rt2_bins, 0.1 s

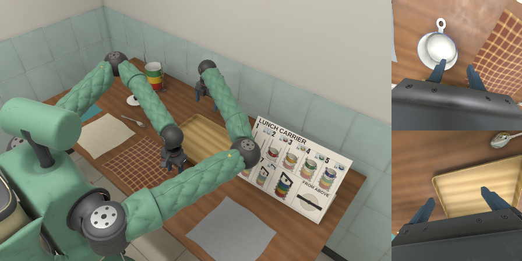R 878 39 949, 0 0 -100, 0 -100 0, 110. L 485 -116 885, 0 0 -100, -10 100 0, 50. Base. Camera -102 -771 1931, 55 49 -68, 67 -75 -1

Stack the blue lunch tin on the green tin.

0 128 128 128 128 128 128 0 128 128 127 128 128 128 138 128 128 128
